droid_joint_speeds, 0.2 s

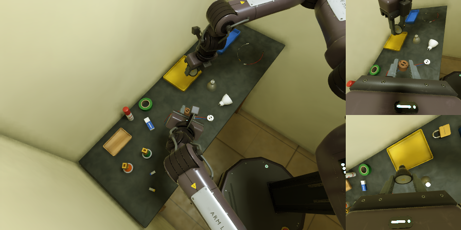R joints 89 99 -95 112 -72 -15 -13, 393 -515 934, 25 -18 -95, -90 -41 -15, 48. L joints 71 -10 -81 58 -48 13 -153, 442 -319 961, -19 -78 -59, -85 43 -30, 27. Torso joints 741. Camera 494 -12 1613, 0 -41 -91, -99 10 -5

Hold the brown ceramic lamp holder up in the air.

[-0.38, 0.03, -0.23, -0.10, 0.68, -0.93, -0.52, 0.65, 0.01, -0.05, -0.04, -0.02, 0.05, -0.05, -0.04, 0.84, 0.000]
